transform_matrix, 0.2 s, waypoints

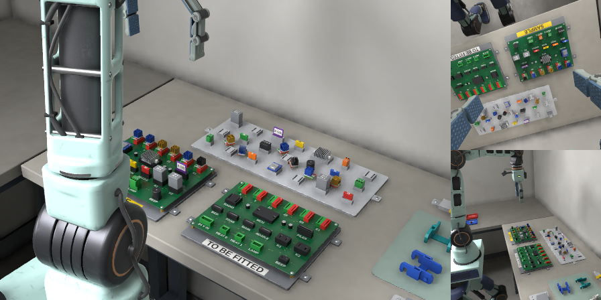R 379 207 297, 0 0 -100, 0 100 0, 138. Base. Camera -336 -492 749, 66 51 -55, 63 -78 3
matrix: -1.000 0.001 0.000 0.379 0.001 1.000 0.000 0.207 0.000 0.000 -1.000 0.297; gripper: 0.138
base: 0.000 0.000 0.000

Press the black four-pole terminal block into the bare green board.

matrix: -0.998 0.057 0.000 0.392 0.057 0.998 0.000 0.204 0.000 0.000 -1.000 0.303; gripper: 0.098
